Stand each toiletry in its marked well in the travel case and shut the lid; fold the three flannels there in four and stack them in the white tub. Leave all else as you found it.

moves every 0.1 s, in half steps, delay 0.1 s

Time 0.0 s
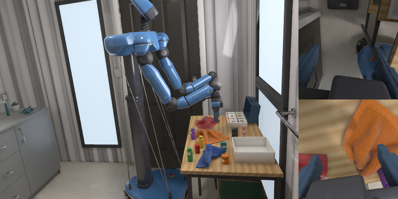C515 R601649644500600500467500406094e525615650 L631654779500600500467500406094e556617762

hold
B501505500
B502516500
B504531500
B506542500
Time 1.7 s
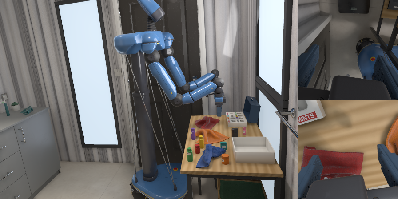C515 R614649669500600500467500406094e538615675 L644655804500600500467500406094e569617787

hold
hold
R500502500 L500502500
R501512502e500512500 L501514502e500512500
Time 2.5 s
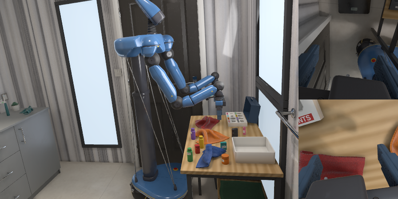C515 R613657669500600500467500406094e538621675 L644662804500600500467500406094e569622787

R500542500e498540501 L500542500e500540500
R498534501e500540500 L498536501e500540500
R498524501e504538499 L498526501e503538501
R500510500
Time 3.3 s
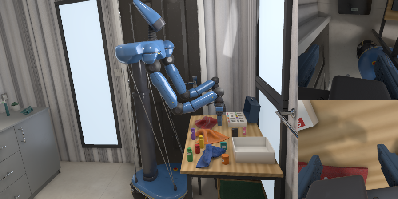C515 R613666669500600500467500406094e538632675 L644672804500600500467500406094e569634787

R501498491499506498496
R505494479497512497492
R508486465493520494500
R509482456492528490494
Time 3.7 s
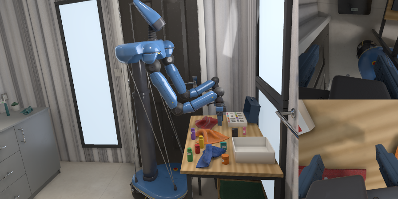C515 R614665666502600498461499408086e538632675 L644672804500600500467500406094e569634787

R510482452492532490500
R512482451490532491496
R513480450490532491500
R512480451492532490497
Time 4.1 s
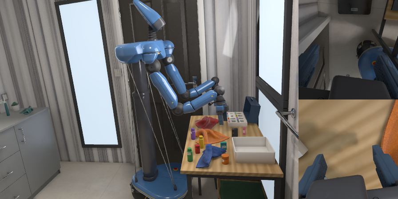C515 R617661655508599490440497420079e538632672 L644672804500600500467500406094e569634787

R511480449492532490500
R511480449489530489496
R510480452489530489500
R509480450490532491496
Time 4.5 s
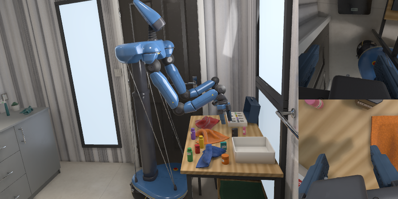C515 R619657643512597481422498438072e540631670 L644672804500600500467500406094e569634787

R511482449490532491500
R511486449490530491496
R510494447489530493500
R508500446490532495496
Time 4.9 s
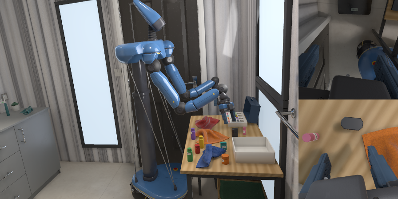C515 R621653632513595471409500459064e542629668 L644672804500600500467500406094e569634787

R508504446488532496500
R508504448488530496500
R505504462490522497500
R504500475493514498500
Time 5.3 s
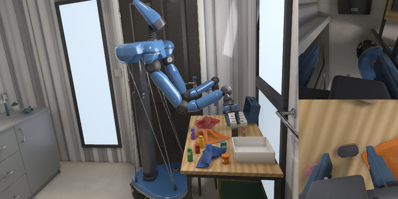C515 R623654620507592461402500481060e546627665 L644672804500600500467500406094e569634787

R501500487497508499500
hold
hold
hold
hold
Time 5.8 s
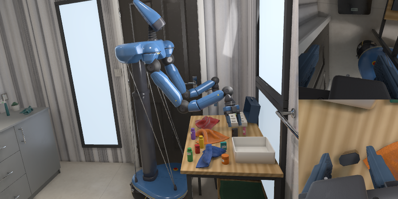C515 R624654618506591459401500486060e548626664 L644672804500600500467500406094e569634787

hold
R501500502
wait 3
R498510501
R498522501
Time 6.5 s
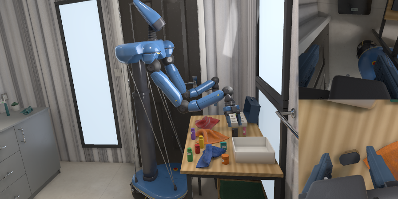C515 R624654618506591459401500486060e548626664 L644672804500600500467500406094e569634787

R500536500
R500544500
R498540501
R500526500
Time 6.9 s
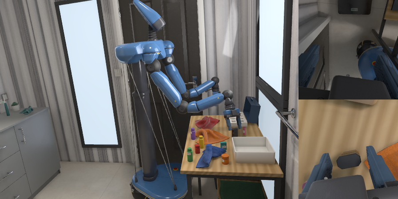C515 R624662618506591459401500486060e546627665 L644672804500600500467500406094e569634787

R500512500
hold
hold
hold
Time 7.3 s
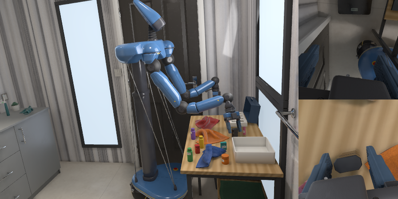C515 R624666618506591459401500486060e545628665 L644672804500600500467500406094e569634787

R500500500500500500497
hold
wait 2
R500498500500500500497
hold
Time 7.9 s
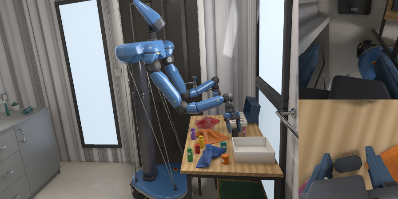C515 R624666618506591459401500486053e545628665 L644672804500600500467500406094e569634787

R498500501500500500497
hold
R500500500500500500497
hold
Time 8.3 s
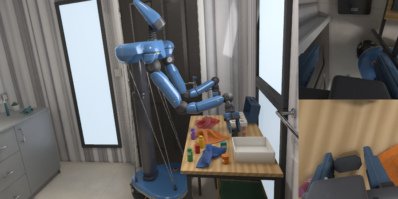C515 R624666618506591459401500486047e545628665 L644672804500600500467500406094e569634787

R500498500500500500497
hold
R500500500500500500497
hold
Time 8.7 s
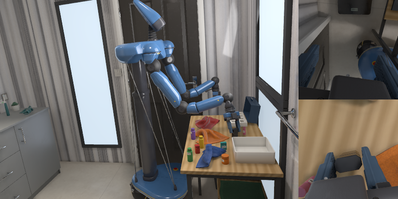C515 R624666618506591459401500486041e545628665 L644672804500600500467500406094e569634787

R500500500500500500497
hold
R498498501500500500497
hold
R500500500
hold
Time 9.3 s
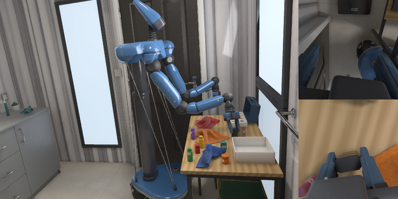C515 R624666618506591459401500486040e545628665 L644672804500600500467500406094e569634787

R500498500500500500497
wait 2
R500488500
R501474502
R503458509499496498500
R511448519500490500500
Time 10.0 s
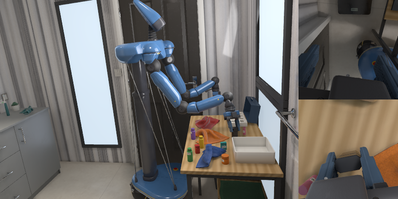C515 R624663618506591459401500486040e546627665 L644672804500600500467500406094e569634787

R521452535498482501500
R529460549498472501500
R531472555500468500500
R533480554500466500500
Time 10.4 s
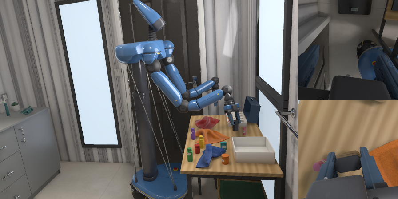C515 R628653625512591459404500472040e548626667 L644672804500600500467500406094e569634787

R533490554500466500500
R535498553502466499500
R535500553502466499500
R533500554500466500500
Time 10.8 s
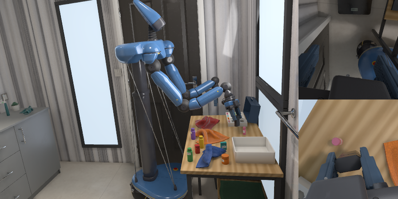C515 R636650638522591464415500448040e549626670 L644672804500600500467500406094e569634787

R533500554500466500500
R533500554500466500500
R533502554500466500500
R533502554500466500500
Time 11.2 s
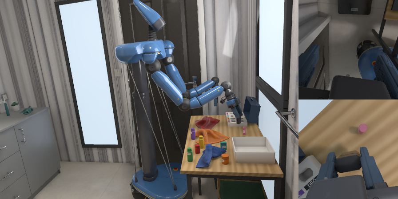C515 R643651650530591471431500427040e551625674 L644672804500600500467500406094e569634787

R533500554502466499500
R530500553502466499500
R531502555500468500500
R531506555500470500500
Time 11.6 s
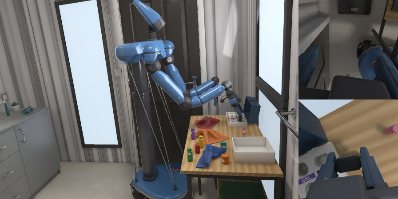C515 R651651662537591480453500412040e554623676 L644672804500600500467500406094e569634787

R530512553499474498500
R527518550500478500500
R519516540500486500500
R512512526502492499500
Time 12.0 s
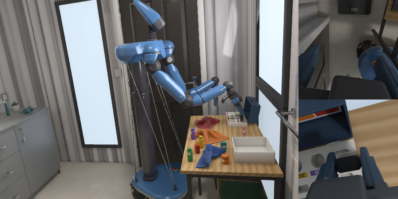C515 R658654673540591488472499404040e557621679 L644672804500600500467500406094e569634787

R507506512502496499500
hold
hold
hold
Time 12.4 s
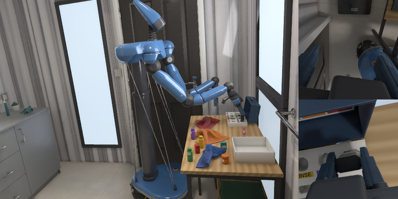C515 R660656677541591490475500403040e558620680 L644672804500600500467500406094e569634787

hold
R500504500
R500510500
R497518499
R497524499
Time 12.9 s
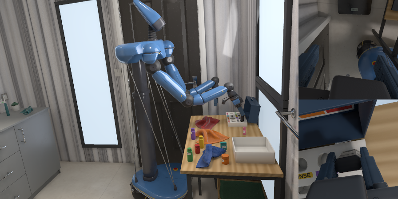C515 R660657677541591490475500403040e558620680 L644672804500600500467500406094e569634787

R500526500
R500524500
R500520500
R500512500
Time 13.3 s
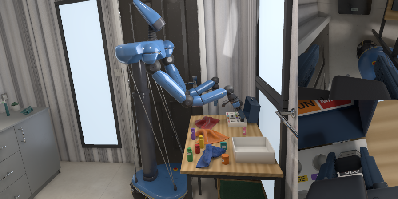C515 R660663677541591490475500403040e557621680 L644672804500600500467500406094e569634787

R500506500
hold
hold
R498498501500500500512
hold
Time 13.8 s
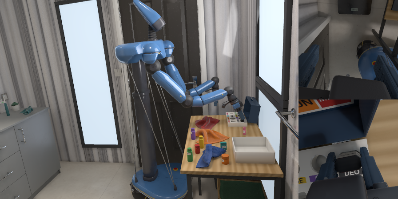C515 R660665677541591490475500403040e557621680 L644672804500600500467500406094e569634787

R500500500
hold
hold
hold
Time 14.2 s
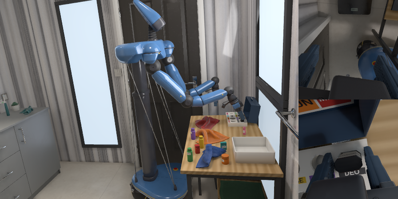C515 R660664677541591490475500403052e556621680 L644672804500600500467500406094e569634787

R498486501
R496470500
R489454498
R476446492
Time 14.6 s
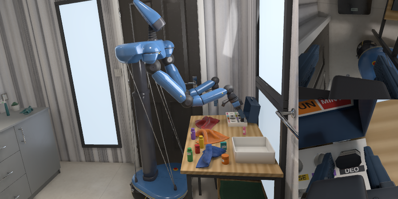C515 R659660677541591490475500403052e556621680 L644672804500600500467500406094e569634787

R454452481
R436464471500498500500
R423476465
R416486463500496500500
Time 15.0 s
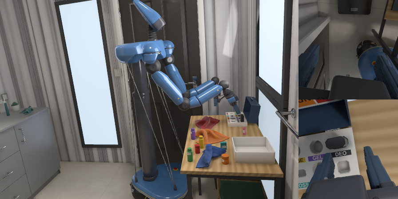C515 R648650672541591490476500403052e551625679 L644672804500600500467500406094e569634787

R414496464500494500500
R413502466498492501500
R412504464498492501500
R412506464500492500500
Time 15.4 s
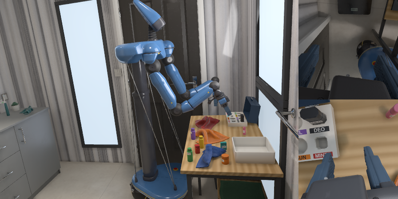C515 R628649665542590492481500402052e536633676 L644672804500600500467500406094e569634787

R412506464501492502500
R412504464501492502500
R413504466500492500500
R413506466500492500500
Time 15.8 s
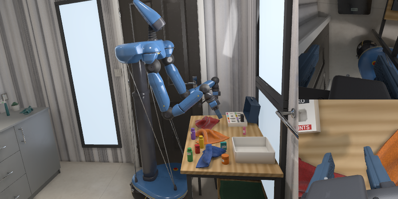C515 R609650657542590495487500401052e520639674 L644672804500600500467500406094e569634787

R413506466498490501500
R413504466498490501503
R413504466501492502500
R415504466501492502500
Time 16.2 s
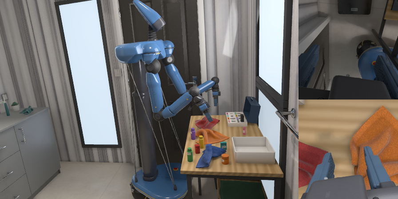C515 R589651650543590498495500400052e503641677 L644672804500600500467500406094e569634787

R415504466498492501500
R415506466498494501500
R416510463500496500500
R421514461500496500500
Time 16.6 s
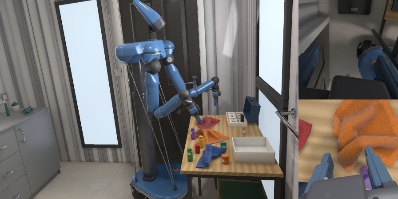C515 R570652642543590500500500400055e492640684 L644672804500600500467500406094e569634787

R441514467
R462512478
R481508488
hold
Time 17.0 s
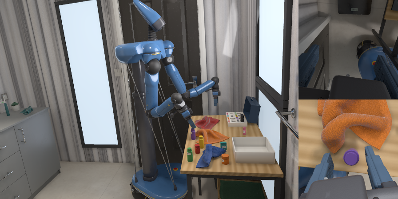C515 R558655636543590501502500400055e490639691 L644672804500600500467500406094e569634787

hold
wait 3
R501500497
hold
hold
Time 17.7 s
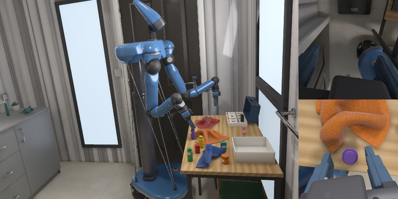C515 R558655636543590500502500400055e490639691 L644672804500600500467500406094e569634787

hold
R500506500
R500512500
R500512500
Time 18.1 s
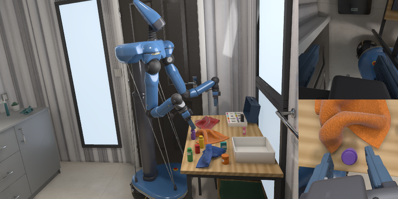C515 R558656635543590501502500400055e490639692 L644672804500600500467500406094e569634787

hold
hold
hold
R498502501500504504500
R498506501500510511500
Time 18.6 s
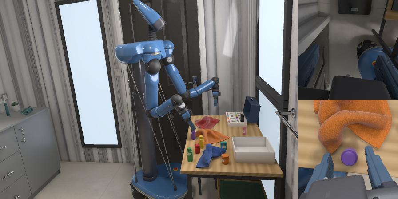C515 R558657635543590500502500400055e489639692 L644672804500600500467500406094e569634787

R498512501502516516500
R498518501503520520500
R498526501503518518500
R500532500501514515500
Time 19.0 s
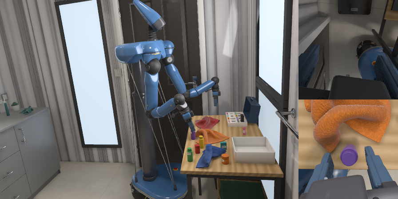C515 R558660636532595497490500400055e489640689 L644672804500600500467500406094e569634787

R500528500
R498522501499502503500
R498512501
R500504500
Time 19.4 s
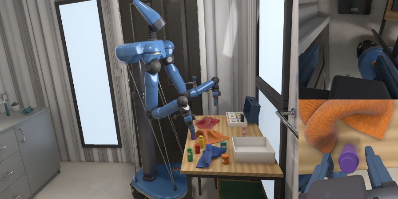C515 R557666636525597496484500401055e489640689 L644672804500600500467500406094e569634787

hold
hold
R500498500500500500497
hold
hold
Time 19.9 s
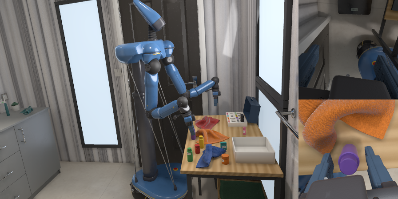C515 R558667636525597496484500401055e489639689 L644672804500600500467500406094e569634787

hold
R500500500500500500497
hold
R498500501500500500497
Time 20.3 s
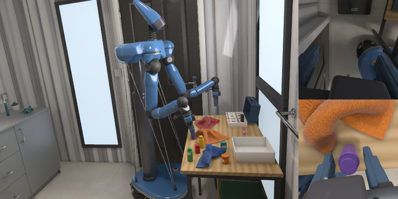C515 R558667636525597496484500401049e489639689 L644672804500600500467500406094e569634787

hold
R500500500500500500497
hold
R500500500500500500497
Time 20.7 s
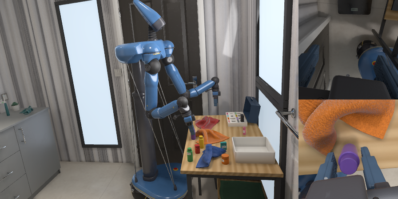C515 R557667636525597496484500401043e488639689 L644672804500600500467500406094e569634787

hold
R500498500500500500497
hold
R500500500500500500497
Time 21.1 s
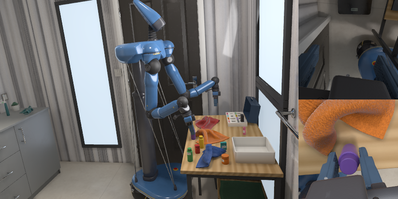C515 R557667636525597496484500401037e488639689 L644672804500600500467500406094e569634787

hold
R500500500502500499497
hold
R500500500500500500497
